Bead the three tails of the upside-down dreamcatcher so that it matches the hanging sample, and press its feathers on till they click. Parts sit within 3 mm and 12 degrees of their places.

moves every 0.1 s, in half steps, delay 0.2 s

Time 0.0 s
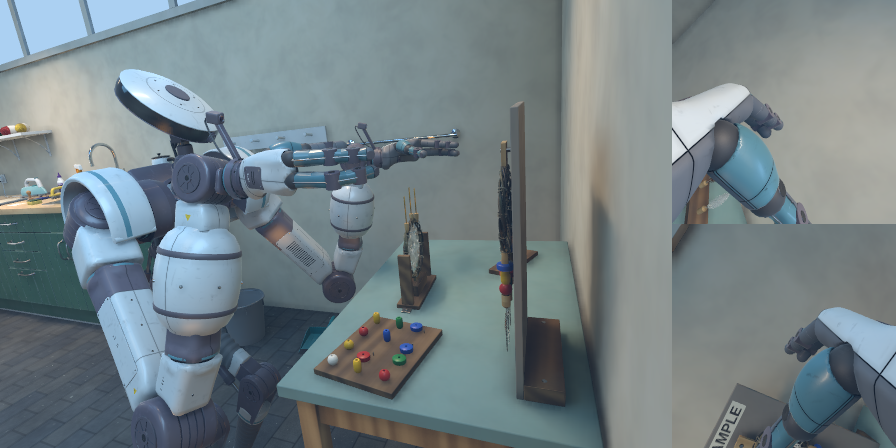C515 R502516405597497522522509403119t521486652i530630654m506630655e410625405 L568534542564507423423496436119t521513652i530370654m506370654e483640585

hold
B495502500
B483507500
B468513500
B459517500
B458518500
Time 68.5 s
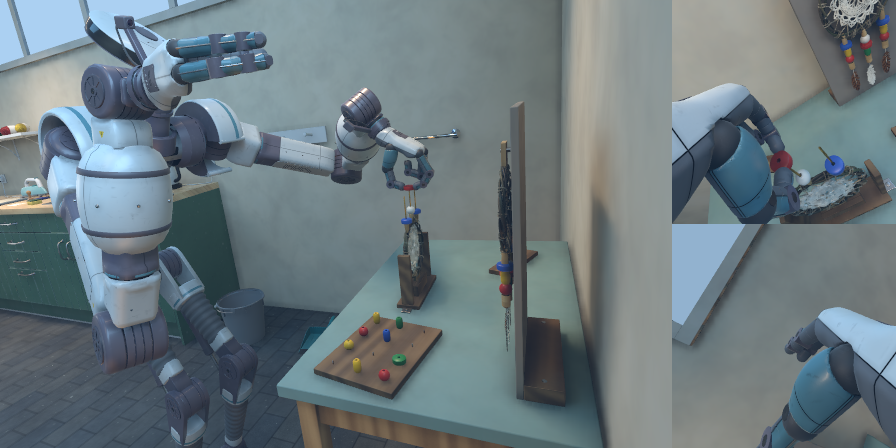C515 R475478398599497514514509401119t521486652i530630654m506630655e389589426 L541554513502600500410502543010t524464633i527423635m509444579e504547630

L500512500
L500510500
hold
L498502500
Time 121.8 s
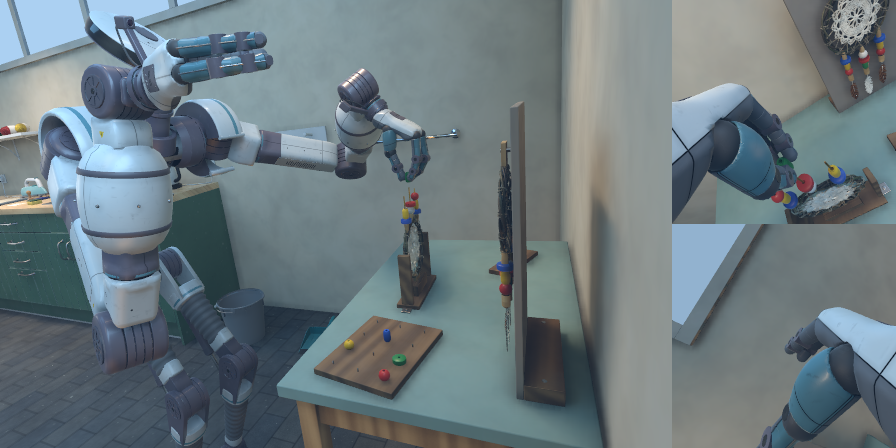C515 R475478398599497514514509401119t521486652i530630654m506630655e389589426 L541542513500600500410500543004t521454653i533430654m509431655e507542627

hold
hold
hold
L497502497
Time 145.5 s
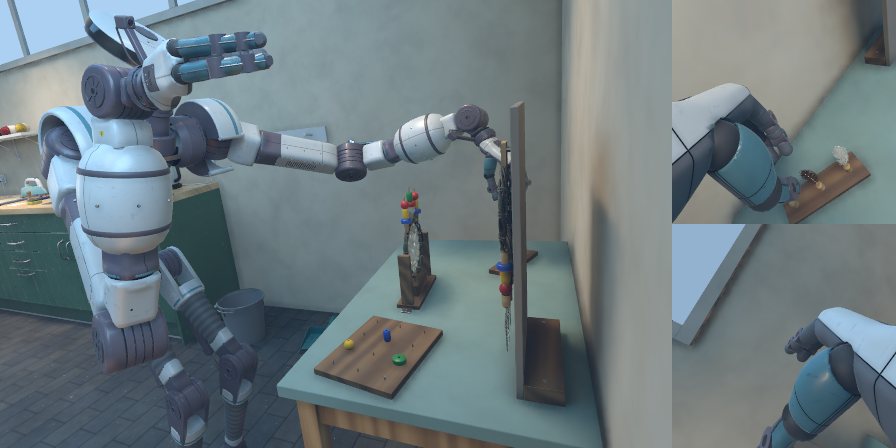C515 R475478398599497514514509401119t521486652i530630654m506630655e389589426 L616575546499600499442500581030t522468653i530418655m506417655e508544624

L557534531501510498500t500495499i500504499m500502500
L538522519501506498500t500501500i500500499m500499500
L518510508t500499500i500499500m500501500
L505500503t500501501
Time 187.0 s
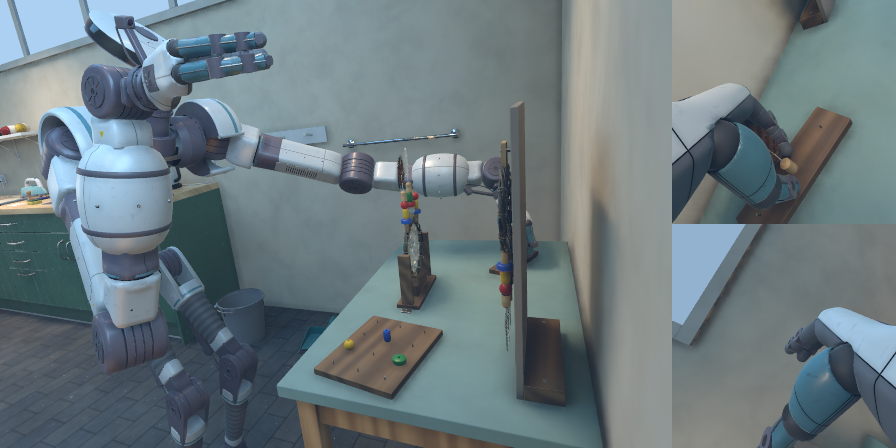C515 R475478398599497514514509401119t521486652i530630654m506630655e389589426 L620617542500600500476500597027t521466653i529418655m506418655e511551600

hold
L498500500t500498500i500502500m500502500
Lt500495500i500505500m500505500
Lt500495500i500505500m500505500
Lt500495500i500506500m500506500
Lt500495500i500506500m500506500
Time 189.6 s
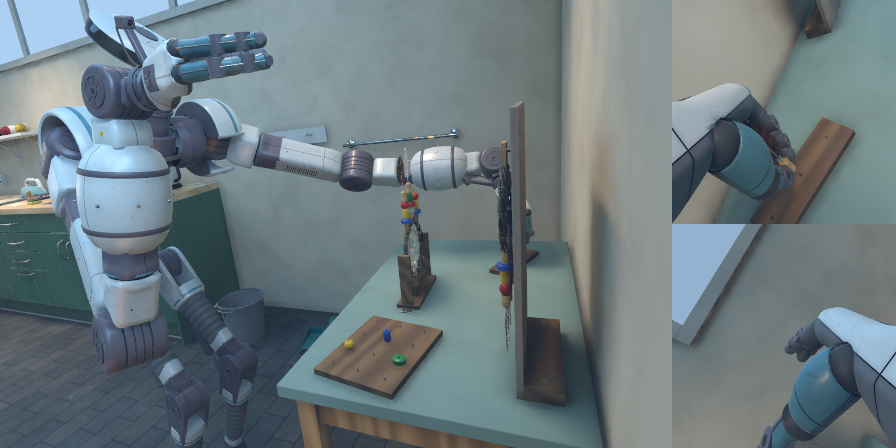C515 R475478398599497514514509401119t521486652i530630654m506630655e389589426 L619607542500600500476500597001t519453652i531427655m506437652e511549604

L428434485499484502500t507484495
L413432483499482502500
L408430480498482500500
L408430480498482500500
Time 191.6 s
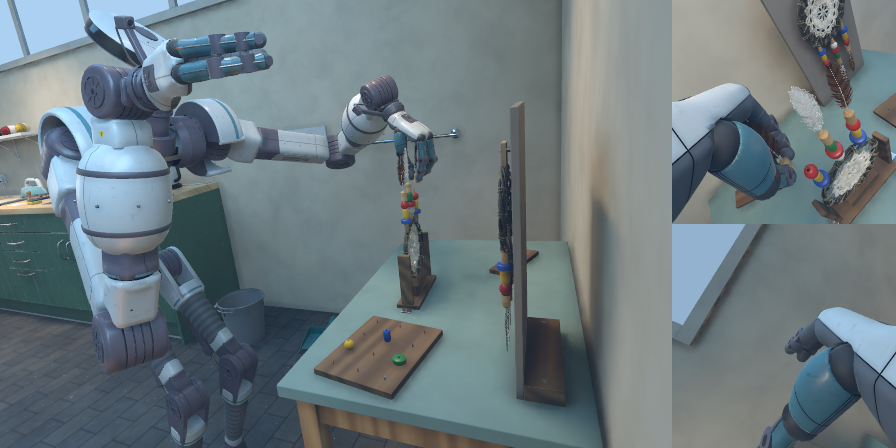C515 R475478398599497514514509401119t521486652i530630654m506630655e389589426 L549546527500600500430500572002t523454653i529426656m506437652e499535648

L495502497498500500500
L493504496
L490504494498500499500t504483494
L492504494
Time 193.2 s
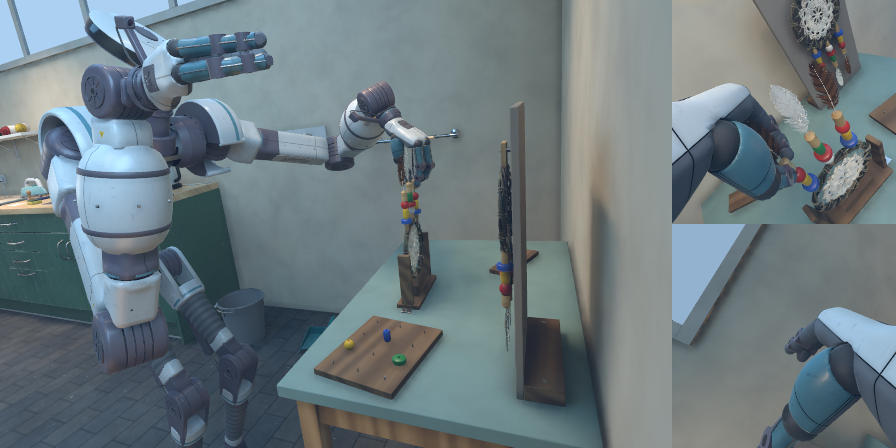C515 R475478398599497514514509401119t521486652i530630654m506630655e389589426 L546549524501600498430502571002t522454653i529426656m506437652e498536648

L500508500
L500504500
L498502500
hold
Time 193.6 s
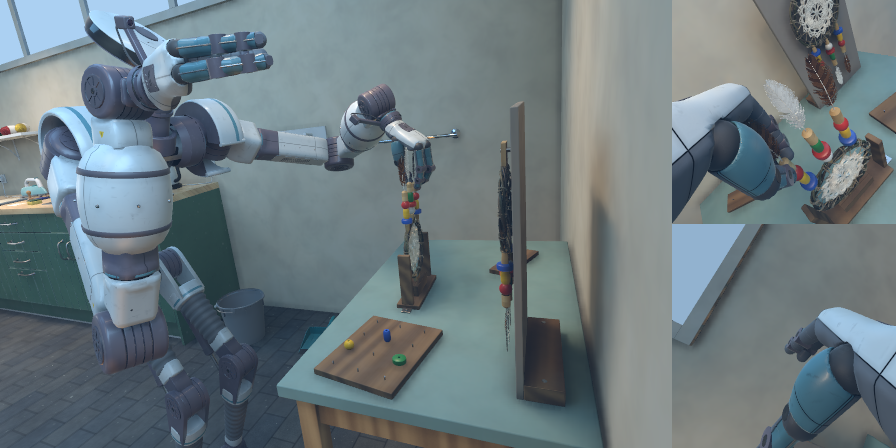C515 R475478398599497514514509401119t521486652i530630654m506630655e389589426 L546551524501600498430502571002t522454653i529426656m506437652e497537648

hold
hold
Lt504481493i500519492
Lt504478492i500521492m501502499
Lt504477491i500522491m501503499
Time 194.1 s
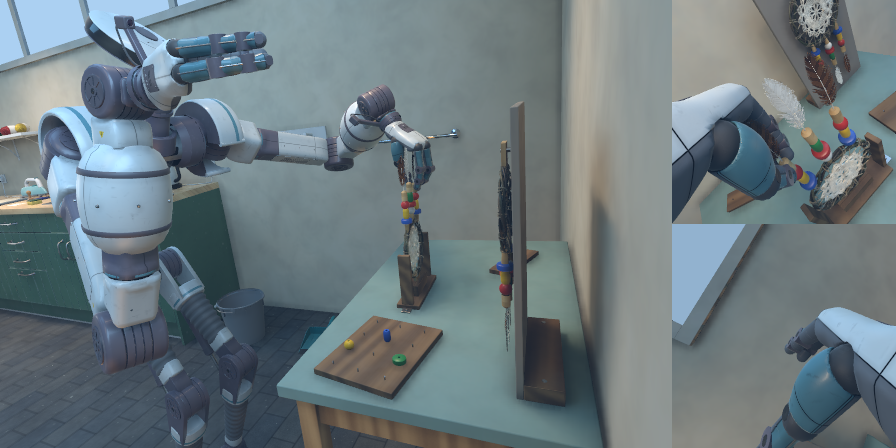C515 R475478398599497514514509401119t521486652i530630654m506630655e389589426 L546551524501600498430502572002t522454653i529426656m506437652e497537649

Lt505476491i500522491
hold
hold
L500502500500496500500
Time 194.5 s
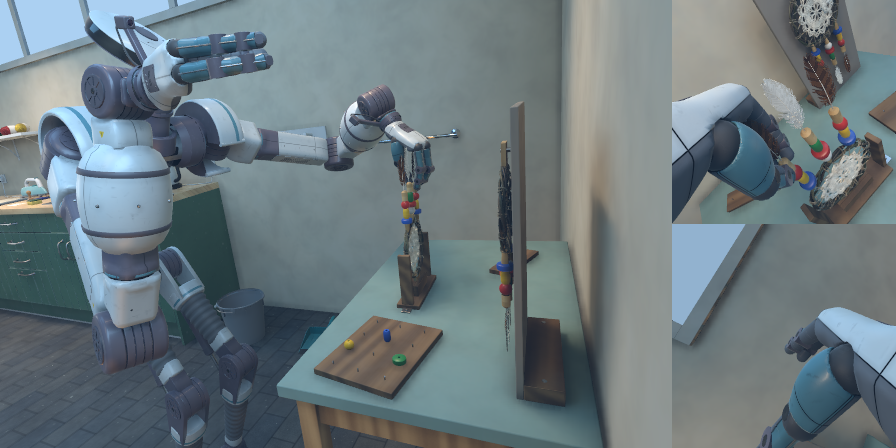C515 R475478398599497514514509401119t521486652i530630654m506630655e389589426 L546551524501600498430502572000t520453653i529426655m507439651e497537649

L500502500500490500500
L500504500500488500500
L500504500500488500500
L498508500
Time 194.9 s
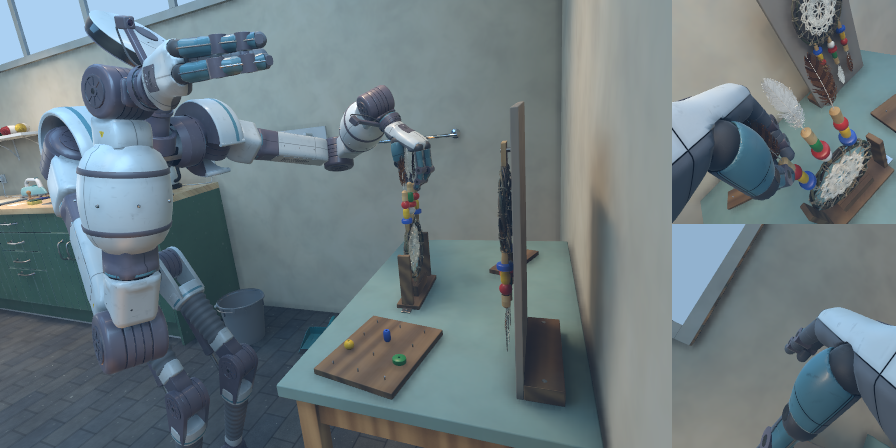C515 R475478398599497514514509401119t521486652i530630654m506630655e389589426 L546551524501600498428502569000t520453652i530426655m507439651e497537648

L498512500t507477491i499523491
L499516502
L499518502
L499522502t508477492i500521492
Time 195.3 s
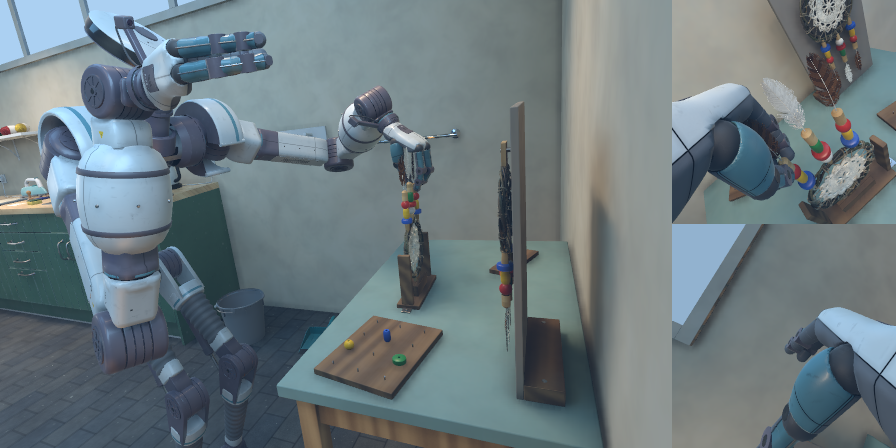C515 R475478398599497514514509401119t521486652i530630654m506630655e389589426 L546552524501600497424503565000t520453652i530427655m507440651e497538648

L498526500
Lt505476491i500520493
hold
L500524498502500501500
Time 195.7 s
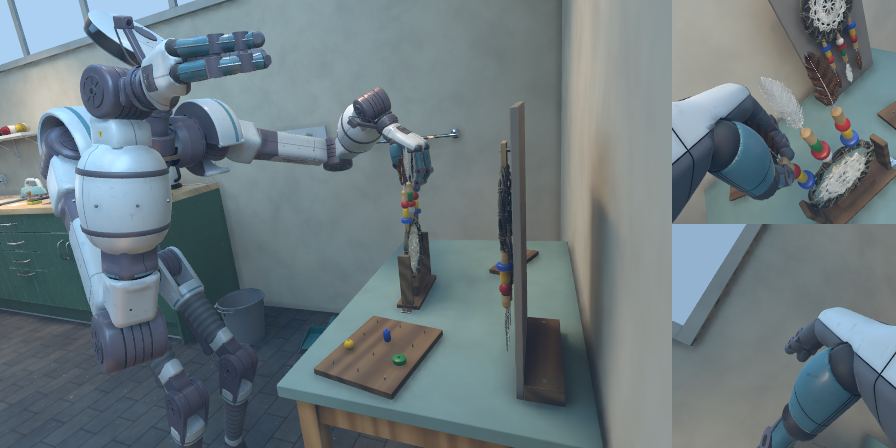C515 R474477398599497514514509401119t521486652i530630654m506630655e389589426 L545552525502600497424504565000t520452652i530426655m507440651e497537649

hold
hold
L501518498
L503514497
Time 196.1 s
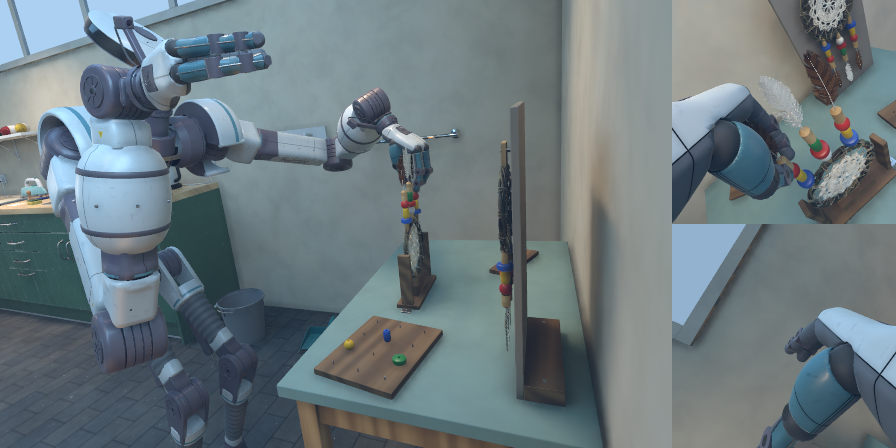C515 R474478398599497514514509401119t521486652i530630654m506630655e389589426 L545553525502600497424504565000t519451652i530426656m507440651e497537649

L503508497
L503502497
L503498497
L501494498
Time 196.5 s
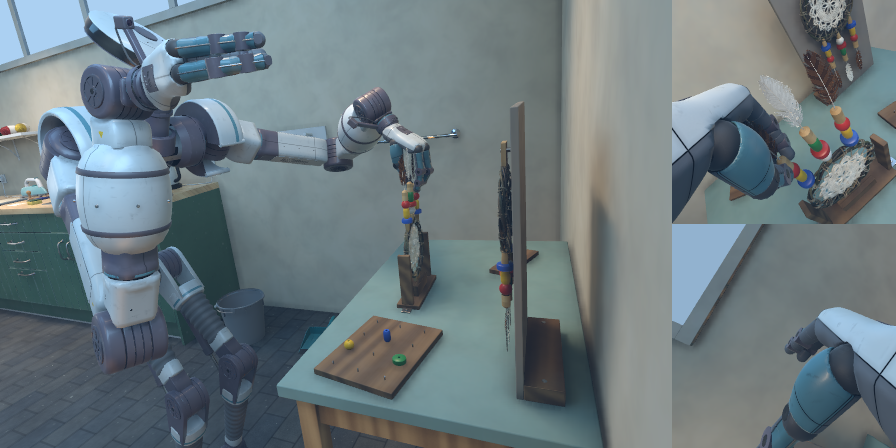C515 R475478398599497514514509401119t521486652i530630654m506630655e389589426 L545552525502600498424503565000t519451652i530426656m507440651e497538649

hold
L500496500
hold
hold
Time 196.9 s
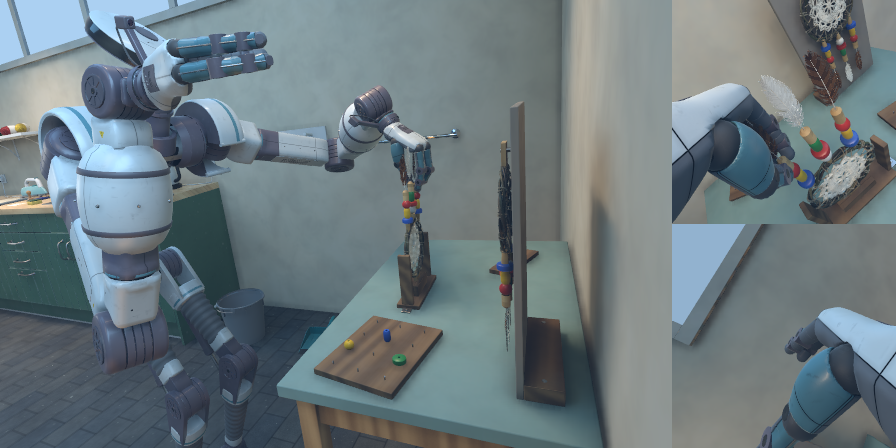C515 R475478398599497514514509401119t521486652i530630654m506630655e389589426 L546552524501600498424502565000t519451652i530425656m507440651e498538648

L500500500
L500502500t504483494i499517494
Lt501494498i500506498
Lt500501500i500499500m500499500
hold
Lt500501500i499499500m500498500
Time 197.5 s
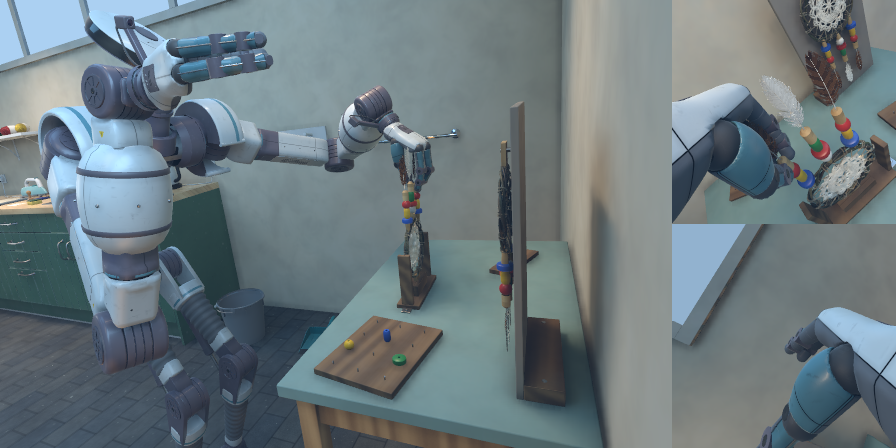C515 R475478398599497514514509401119t521486652i530630654m506630655e389589426 L546552524502600498424503565000t519451652i530425656m507440651e498538648

hold
Lt500503499i500498499m500496500
Lt500507500i500496499m500488502
Lt501511501i500493499m500481503
Lt502511501i500494499m499482502
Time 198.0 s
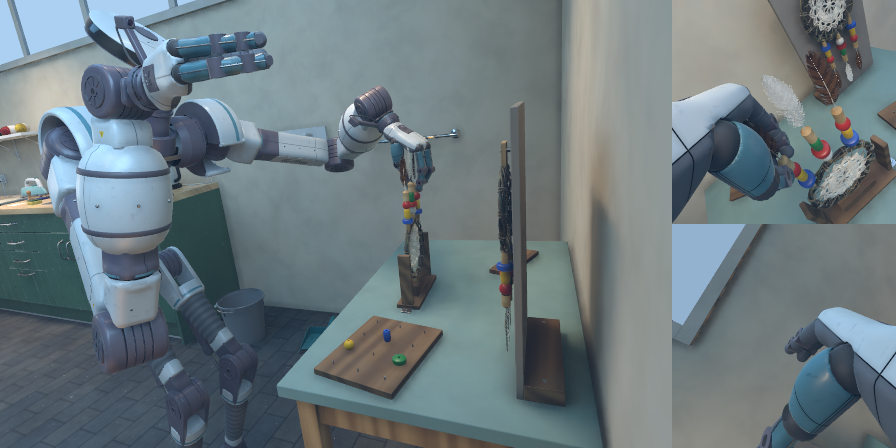C515 R475478398599497514514509401119t521486652i530630654m506630655e389589426 L546552524502600498424502565003t519453652i530422656m507438651e498538648

Li500498500m499490502
Li500501500
hold
hold
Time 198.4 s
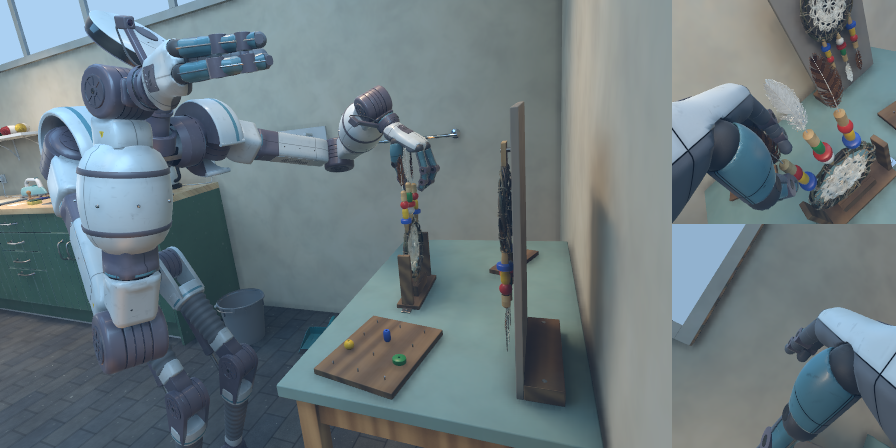C515 R475478398599497514514509401119t521486652i530630654m506630655e389589426 L546552524502600498424502565028t521465653i530415655m506418654e498538648

hold
L500486500
L500466500e509486494
L500436500
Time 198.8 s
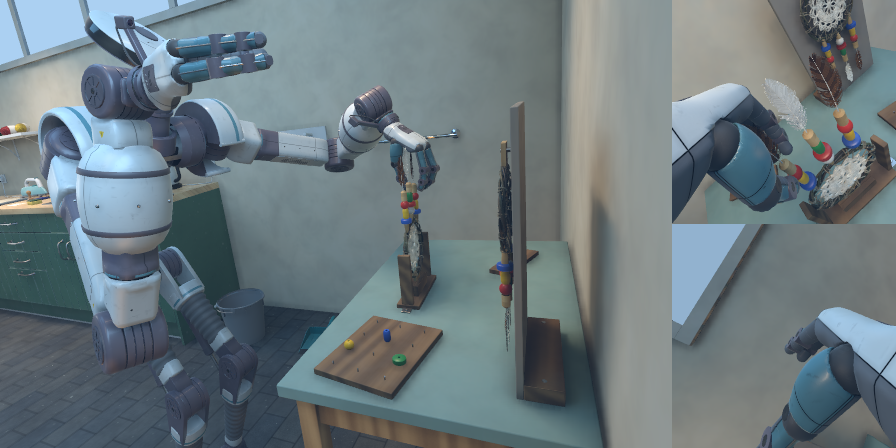C515 R475478398599497514514509401119t521486652i530630654m506630655e389589426 L546552524502600498424502565029t521466653i530417655m506417655e498538648

L500414502
L500400500
L502398500500500500500
L511400503495500495500
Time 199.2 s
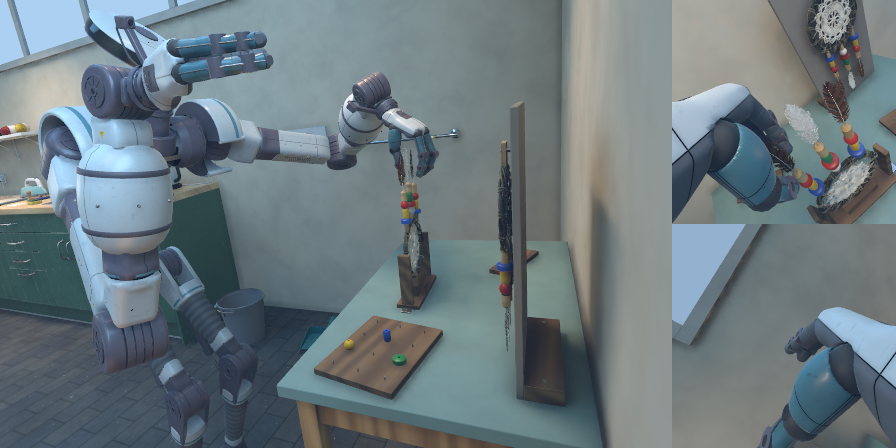C515 R475478398599497514514509401119t521486652i530630654m506630655e389589426 L546540524502600498424503565029t521466653i530417655m506417655e501535645

L523404509489500488500
L535408516484500479500
L544412518479500474500e491478523
L550412518477500473500e487482530
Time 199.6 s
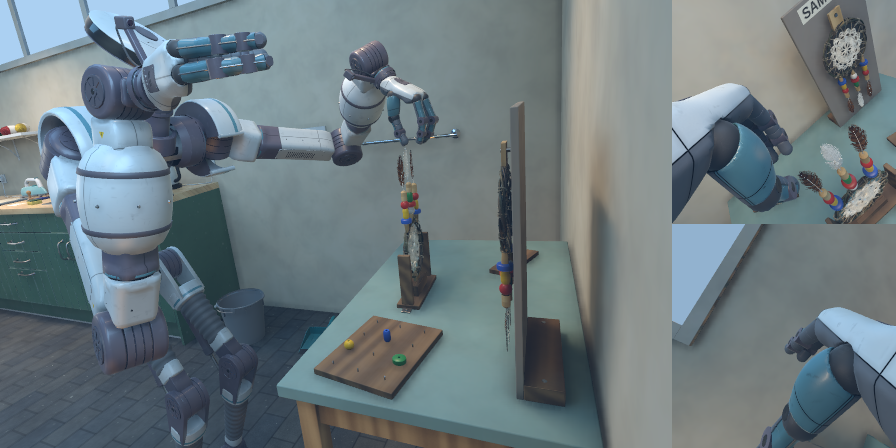C515 R475478397599497514514509401119t521486652i530630654m506630655e389589426 L548519525505600494424508565029t521466653i530417655m506417655e505530640

L551414520477500473500e485486531
L550416518477498473500
L546424517479498472500
L534442512484500479500
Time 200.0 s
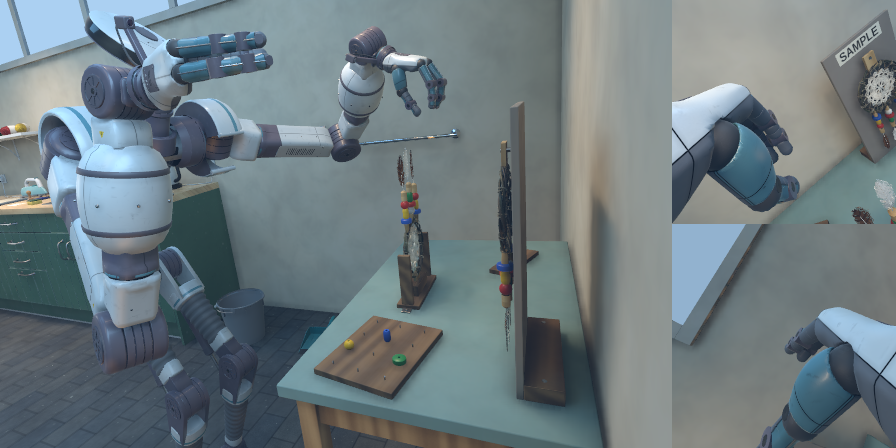C515 R475478398599497514514509401119t521486652i530630654m506630655e389589426 L559500528523595479428531562029t521466653i530417655m506417655e503526644

L523464509488500486500
L513482503
L504496501497500497500
hold
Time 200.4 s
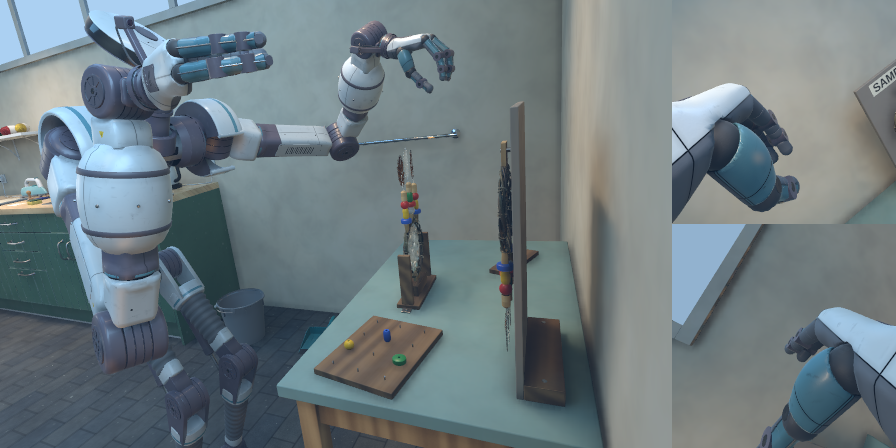C515 R475478398599497514514509401119t521486652i530630654m506630655e389589426 L567487531537587468434549557029t521466653i530417655m506417655e502525647

hold
L492510492503502503500
L481524480508504508500
L466542463514508513500
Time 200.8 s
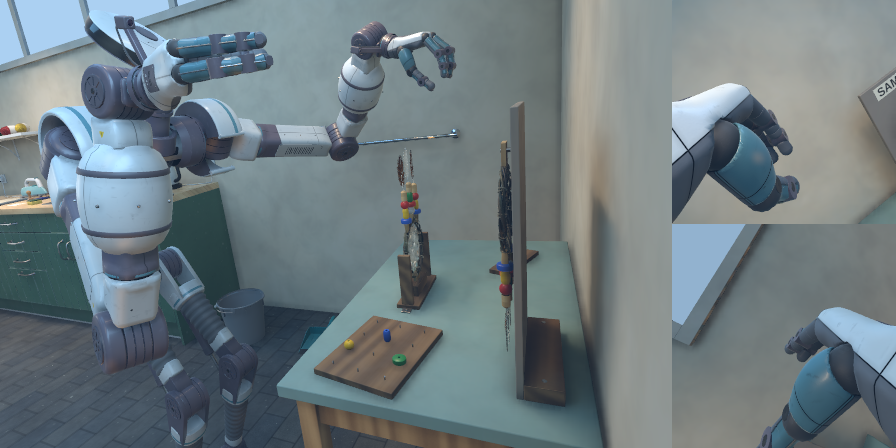C515 R475478398599497514514509401119t521486652i530630654m506630655e389589426 L567486531538586467434550556029t521466653i530417655m506417655e501525647

L452556450519512518500
L442566442524512521500
L439568439524514521500
L439570439524514521500
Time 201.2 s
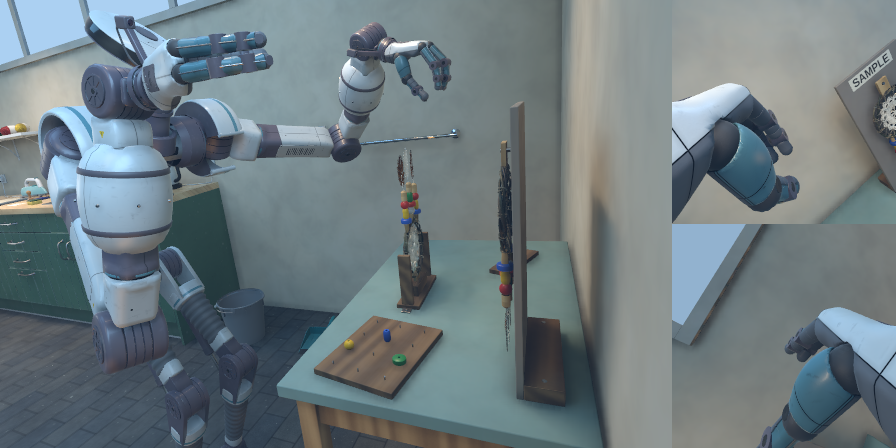C515 R475478398599497514514509401119t521486652i530630654m506630655e389589426 L560494524529592473434539564029t521466653i530417655m506417655e504527642

L442568441522514521500
L442568442522514521500
L445564446522512521500
L456550457517510516500
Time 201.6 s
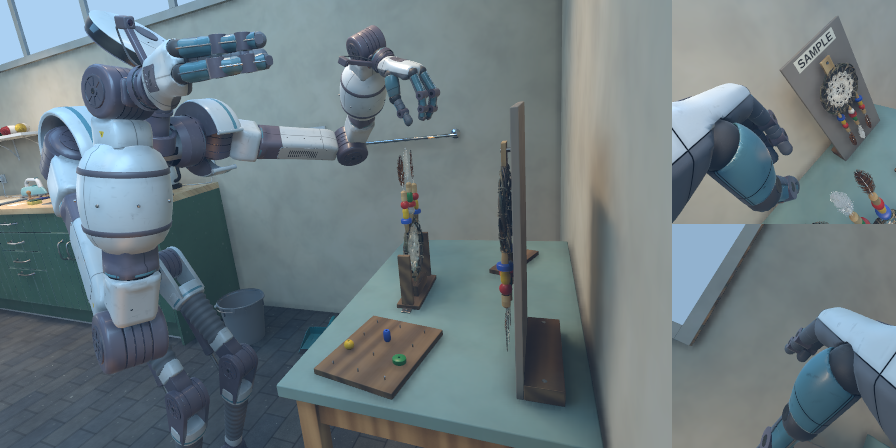C515 R475478398599497514514509401119t521486652i530630654m506630655e389589426 L547509512513598487436518575029t521466653i530417655m506417655e510530629

L472532472511506512500
L487514489
hold
hold
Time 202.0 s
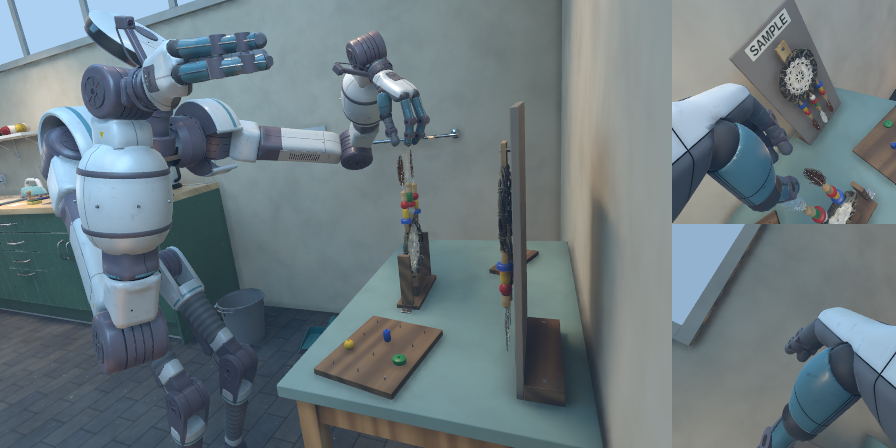C515 R475478397599497514514509401119t521486652i530630654m506630655e389589426 L537520504501600499441501581029t521466653i530417655m506417655e513532618

L500500500
L500502498
L497516497
L495534497e493508514
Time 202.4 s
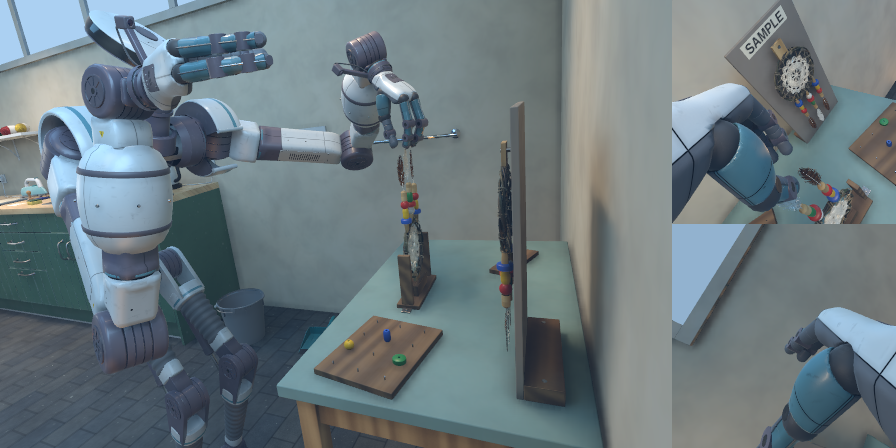C515 R475478398599497514514509401119t521486652i530630654m506630655e389589426 L537521504500600500441500581029t521466653i530417655m506417655e513532618

L495564497
L498588499
L498598500
L500592500
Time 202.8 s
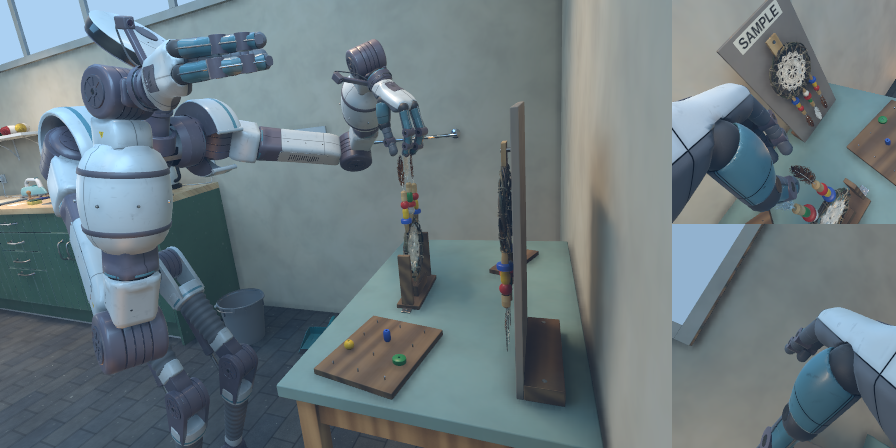C515 R475478398599497514514509401119t521486652i530630654m506630655e389589426 L536527503500600500441500581029t521466653i530417655m506417655e512535620

L500572500
L500552500
L500536500
L500528500
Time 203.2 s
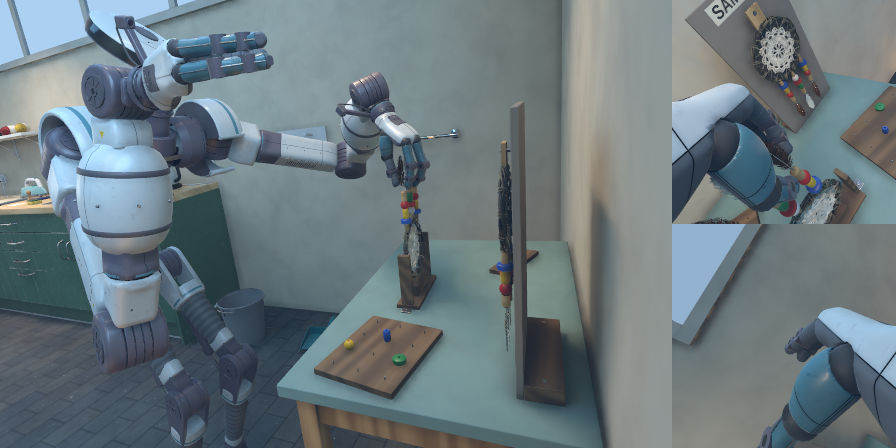C515 R475478398599497514514509401119t521486652i530630654m506630655e389589426 L536546503500600500441500581029t521466653i530417655m506417655e507542626

L500516500
hold
hold
hold
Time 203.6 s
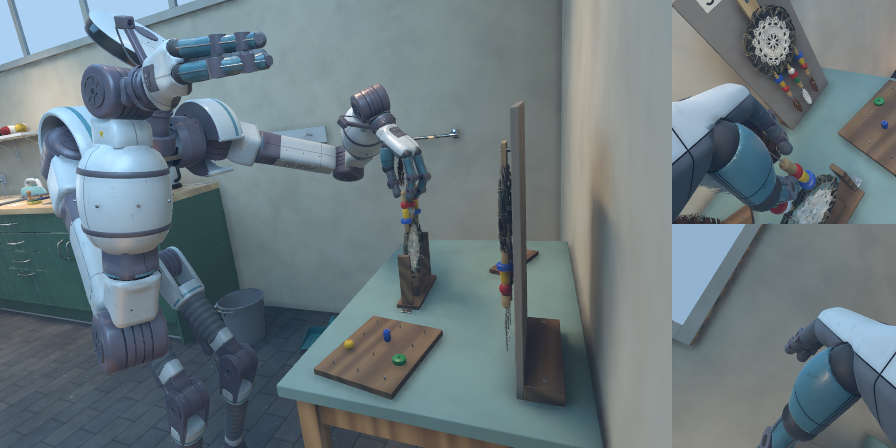C515 R475478398599497514514509401119t521486652i530630654m506630655e389589426 L536552503500600500441500581029t521466653i530417655m506417655e506545628

L498500500
Lt500499501i500503500m500502500
Lt500496501i500506500m500505500
Lt500495500i500506500m500505500
Lt500494500i500506500m500506500
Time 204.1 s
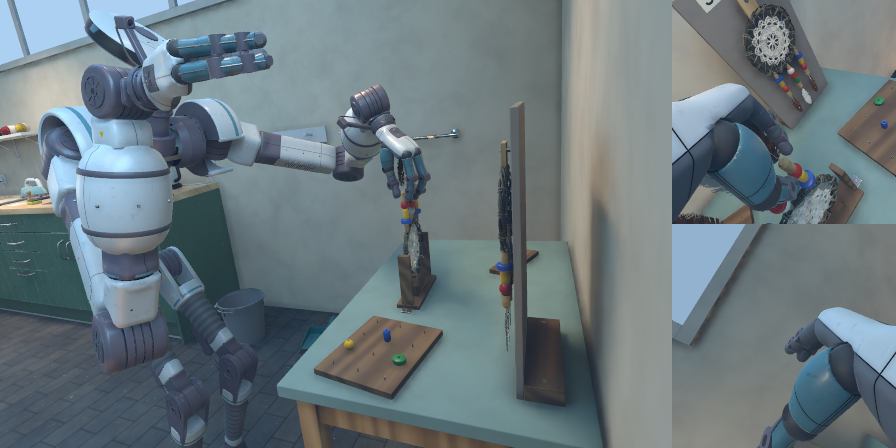C515 R475478398599497514514509401119t521486652i530630654m506630655e389589426 L536552503500600500441500581027t521466653i530418655m506418655e506545628

Lt500494500i500506500m500506500
Li500506500m500506500
Lt500495500i500507500m500506500
Lt500499500i500502500m500506500
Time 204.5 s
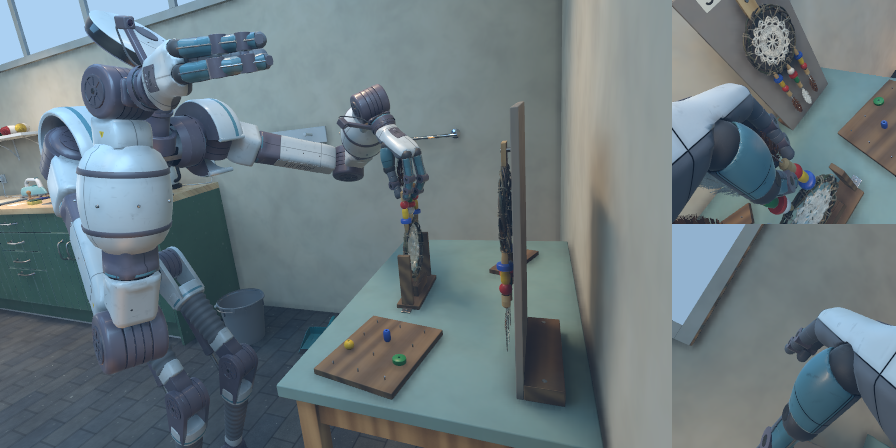C515 R475478398599497514514509401119t521486652i530630654m506630655e389589426 L536552503500600500441500581013t521459654i530426655m506426655e506545628

Li500501499m500506500
Lt500497499i500505499m500501500
Lt501490498i499509498m500501499
Lt502485496i499513496m500502498
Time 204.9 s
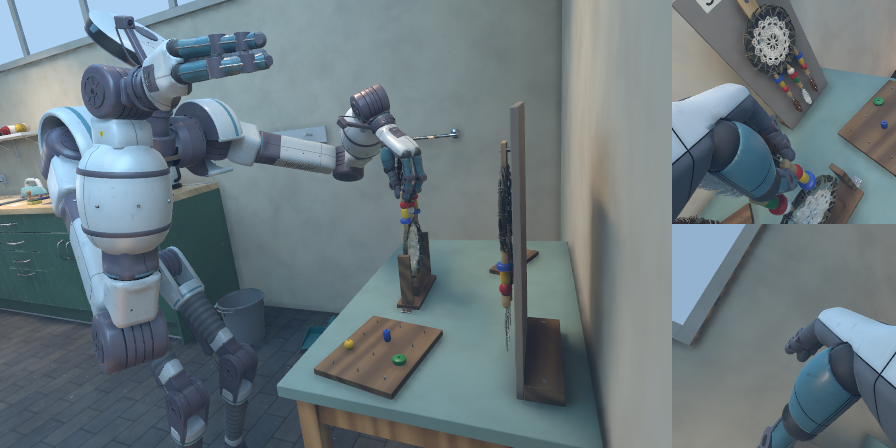C515 R475478398599497514514509401119t521486652i530630654m506630655e389589426 L535552503500600500441500581008t521459654i530427655m506433655e506545628

Lt502480494i499515495m501504498
hold
Li499516495m500503499
Li499517494
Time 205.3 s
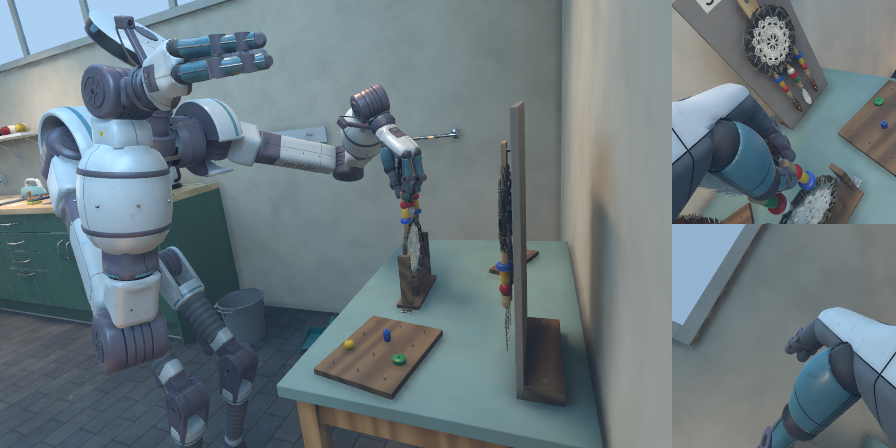C515 R475478398599497514514509401119t521486652i530630654m506630655e389589426 L535552503500600500441500581004t520456654i530429656m506435653e506545628

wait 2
L500502502502496500500
L500502502502490500500
L500502500500480500500
L500502500500472500500
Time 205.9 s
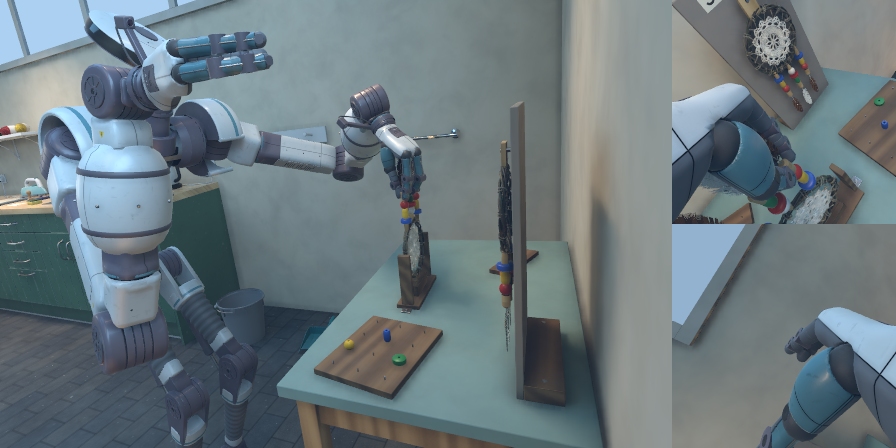C515 R475478398599497514514509401119t521486652i530630654m506630655e389589426 L536552503500600500440500580002t520456654i530429656m506438652e506545628

L500502500500468500500
L500502500500466500500
L500502500502466500500t506482494
L500502500502468500500e509500477
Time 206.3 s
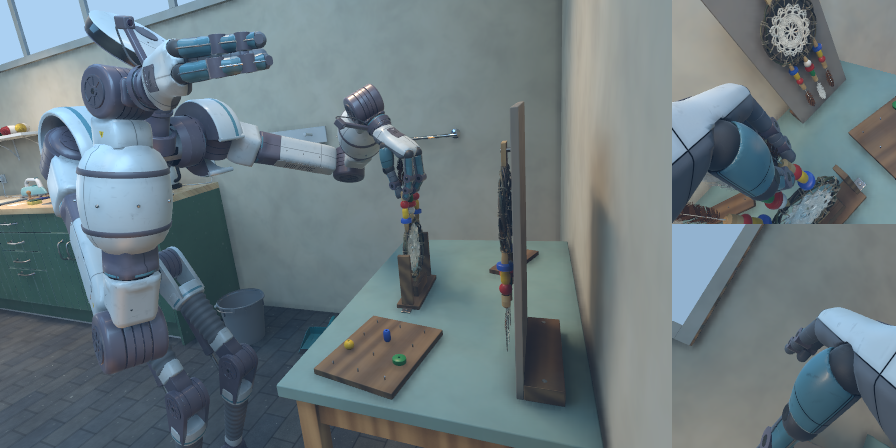C515 R475478398599497514514509401119t521486652i530630654m506630655e389589426 L535552503500600499426500568002t518456653i530429656m506438652e506546626

L500502500502476500500t508483494i499515494
L500500502502484500500
Lt510483495
L500502500
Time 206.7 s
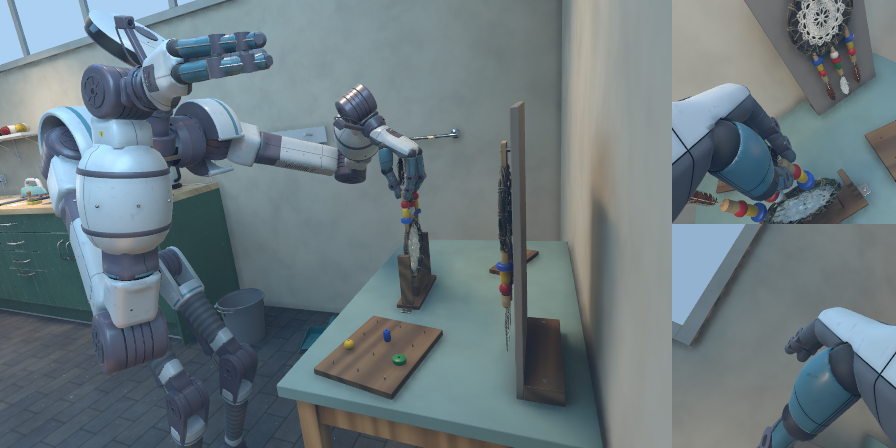C515 R475478398599497514514509401119t521486652i530630654m506630655e389589426 L535552503500600500414500550001t517455653i530430656m506437652e508546622

hold
hold
L500500500500498500500t508487496i499511496
Lt503495499i500504499
Lt499500500i500499500m500499500
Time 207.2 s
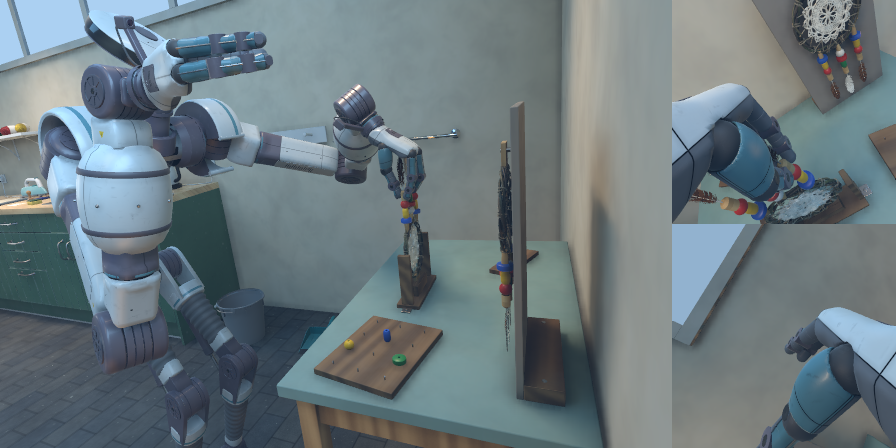C515 R475478398599497514514509401119t521486652i530630654m506630655e389589426 L535552503500600500412500547001t517455653i530430655m506437652e508546621

Lt500501500
L500502500m500499500
Lt501501500i500499500m500498500
Lt500503499i500497499m500496500
Lt502507500i499493499m500488501
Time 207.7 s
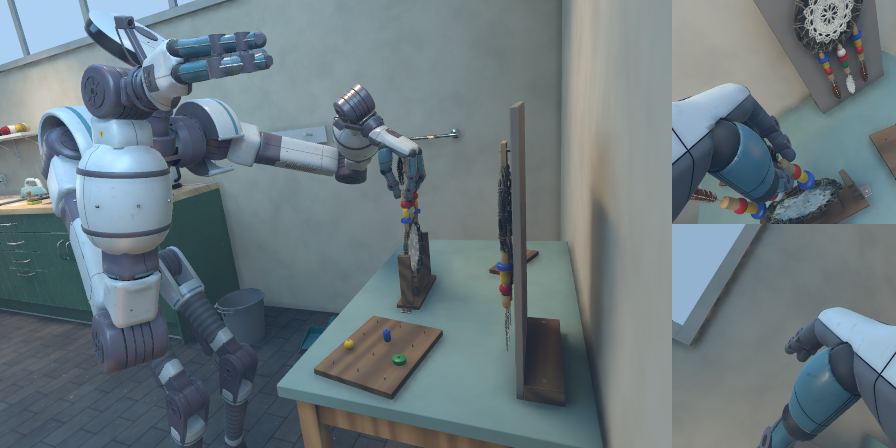C515 R475478398599497514514509401119t521486652i530630654m506630655e389589426 L535552503500600500412500547005t517457653i531428656m506436652e508546621

Lt503509500i499490499m500486502
Lt503509501i499491500m500486502
Lt503505500i500495500m500491501
Lt502501500
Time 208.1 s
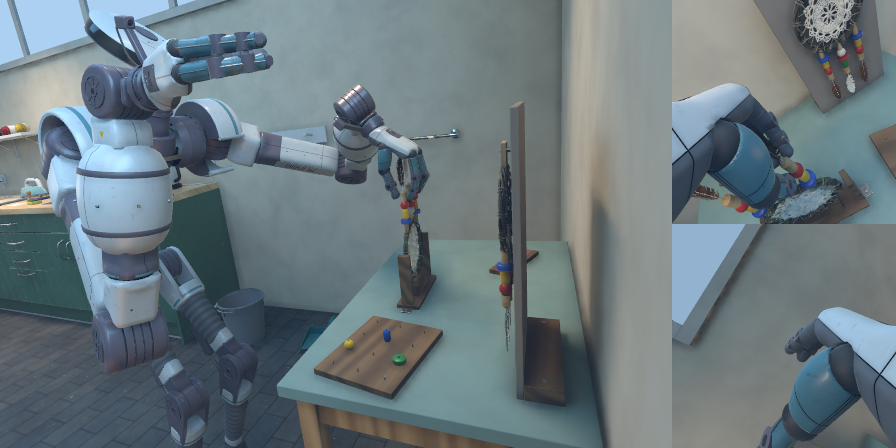C515 R475478398599497514514509401119t521486652i530630654m506630655e389589426 L535552503500600500412500547023t519465653i530420655m506423654e508546621

hold
hold
hold
hold
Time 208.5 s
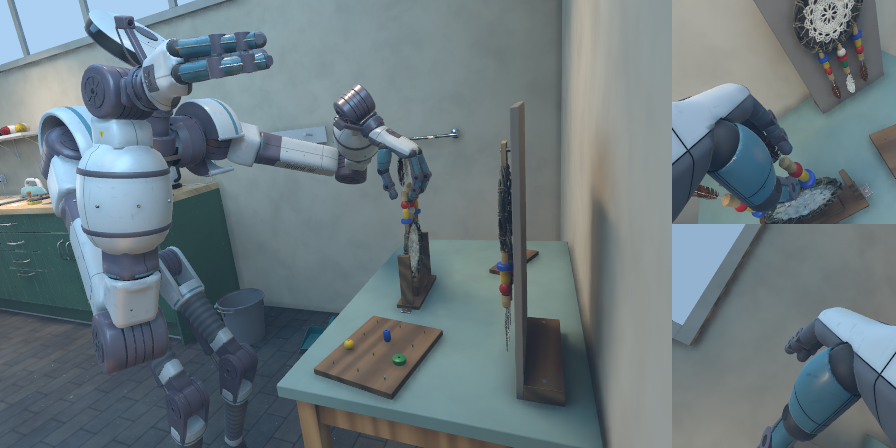C515 R475478398599497514514509401119t521486652i530630654m506630655e389589426 L535552503500600500412500547030t521467653i530417655m506417654e508546621

hold
L500484500
L500464500
L500434500
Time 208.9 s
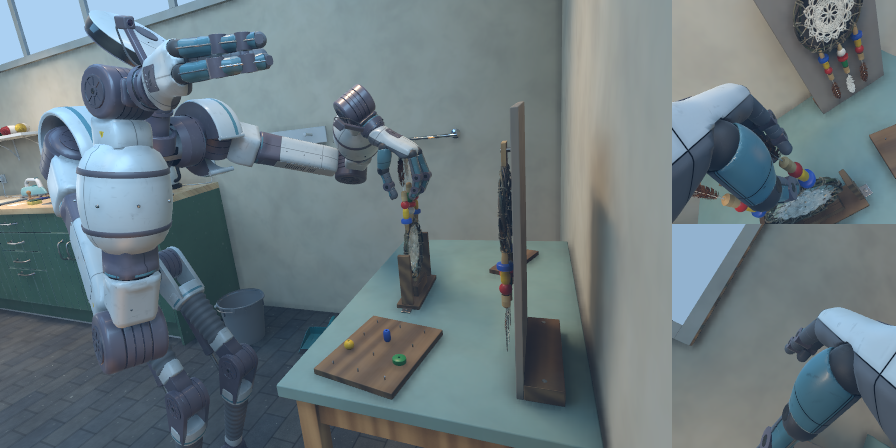C515 R475478398599497514514509401119t521486652i530630654m506630655e389589426 L535552503500600500412500547030t521467653i530417655m506417654e508546621

L500412500
L500396500e529434474
L503396503500502500500e527402501
L517400516497504495500e516404529
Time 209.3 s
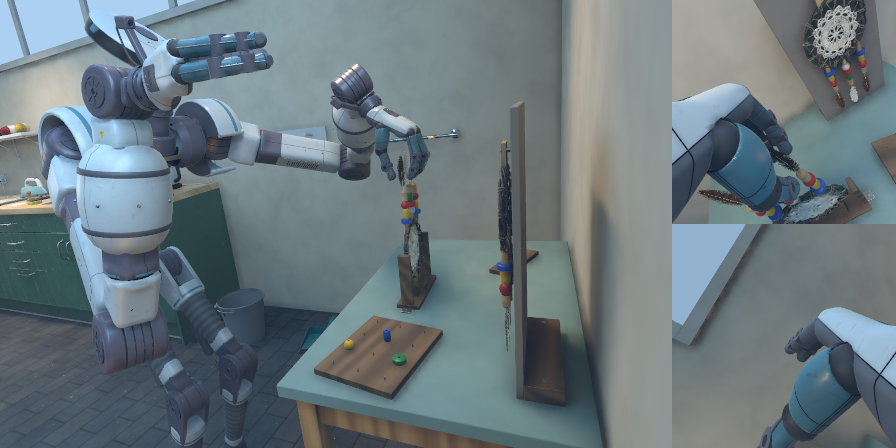C515 R475478398599497514514509401119t521486652i530630654m506630655e389589426 L535537503500600500412501547030t521467653i530417655m506417654e511542617

L533408533491506488500e499436546
L549422547485510481500e483468564
L557428556484512477500e473480581
L560436559482512476500e467496581
